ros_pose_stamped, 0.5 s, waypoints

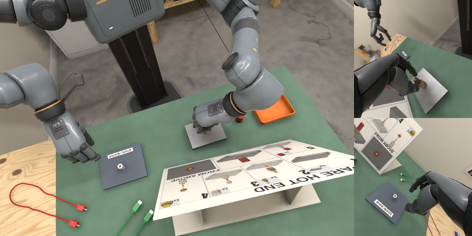R 482 -301 148, 5 -1 -100, 100 -8 5, 20, tips 17 21 124, 26 71 125, 6 44 75, -13 40 67. L 564 22 87, -4 -4 -100, 46 89 -6, 10, tips 16 -27 123, 25 -63 125, 6 -44 75, -13 -40 66. Base. Camera 782 -133 653, -45 14 -88, 50 86 -11
right_pose: {position: {x: 0.4818, y: -0.3013, z: 0.1483}, orientation: {x: 0.735, y: 0.678, z: 0.014, w: 0.021}}
right_gripper: {position: 0.0197}
right_thumb: {thumb_x: 0.0172, thumb_y: 0.0213, thumb_z: 0.1239}
right_index: {index_x: 0.0257, index_y: 0.0711, index_z: 0.1250}
right_middle: {middle_x: 0.0056, middle_y: 0.0439, middle_z: 0.0750}
right_ring: {ring_x: -0.0131, ring_y: 0.0399, ring_z: 0.0671}
left_pose: {position: {x: 0.5638, y: 0.0219, z: 0.0872}, orientation: {x: -0.234, y: -0.972, z: 0.026, w: 0.012}}
left_gripper: {position: 0.0097}
left_thumb: {thumb_x: 0.0164, thumb_y: -0.0274, thumb_z: 0.1233}
left_index: {index_x: 0.0250, index_y: -0.0634, index_z: 0.1251}
left_middle: {middle_x: 0.0056, middle_y: -0.0438, middle_z: 0.0748}
left_ring: {ring_x: -0.0131, ring_y: -0.0403, ring_z: 0.0664}
base: {forward: 0.0000, left: 0.0000, turn_left: 0.000}

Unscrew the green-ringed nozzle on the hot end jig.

right_pose: {position: {x: 0.4817, y: -0.3013, z: 0.1484}, orientation: {x: 0.735, y: 0.678, z: 0.014, w: 0.021}}
right_gripper: {position: 0.0198}
right_thumb: {thumb_x: 0.0171, thumb_y: 0.0214, thumb_z: 0.1240}
right_index: {index_x: 0.0257, index_y: 0.0705, index_z: 0.1253}
right_middle: {middle_x: 0.0056, middle_y: 0.0442, middle_z: 0.0750}
right_ring: {ring_x: -0.0131, ring_y: 0.0399, ring_z: 0.0672}
left_pose: {position: {x: 0.5639, y: 0.0224, z: 0.0849}, orientation: {x: -0.226, y: -0.974, z: 0.026, w: 0.013}}
left_gripper: {position: 0.0000}
left_thumb: {thumb_x: 0.0165, thumb_y: -0.0353, thumb_z: 0.1240}
left_index: {index_x: 0.0247, index_y: -0.0597, index_z: 0.1254}
left_middle: {middle_x: 0.0056, middle_y: -0.0441, middle_z: 0.0740}
left_ring: {ring_x: -0.0131, ring_y: -0.0402, ring_z: 0.0665}
